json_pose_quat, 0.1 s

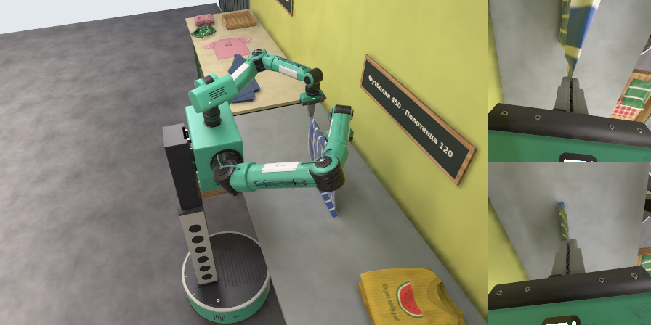R 569 -165 1248, 0 -1 -100, -100 0 0, 3. L 570 149 1250, 1 0 -100, -100 0 -1, 3. Base. Camera -40 -1236 2297, 13 73 -68, 97 -23 -6
{"right": {"position": [0.569, -0.165, 1.248], "rotation": [0.004, 0.709, -0.706, 0.001], "gripper": 0.003}, "left": {"position": [0.570, 0.149, 1.250], "rotation": [0.003, -0.708, 0.706, -0.005], "gripper": 0.003}, "base": [0.000, 0.000, 0.000]}

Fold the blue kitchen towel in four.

{"right": {"position": [0.547, -0.165, 1.229], "rotation": [0.006, 0.709, -0.706, -0.003], "gripper": 0.000}, "left": {"position": [0.548, 0.149, 1.231], "rotation": [0.000, -0.711, 0.703, -0.001], "gripper": 0.000}}
